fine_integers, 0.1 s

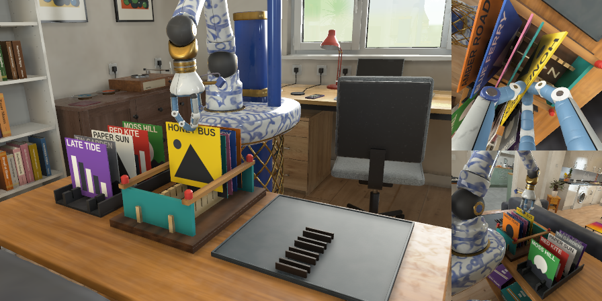R 467 150 250, -6 0 -100, 100 0 -6, 0, tips 0 -9 146, 6 5 145, -5 4 146. Base. Camera 1295 792 502, -80 -52 -30, -53 85 -4
46653,14969,25048,-21888,-21948,643,0,0,-948,14641,595,457,14519,-527,441,14561,0,0,0

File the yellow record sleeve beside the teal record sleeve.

46665,14931,25481,-21895,-21953,648,0,0,60,14133,-527,-369,13736,666,-402,13763,3,3,1
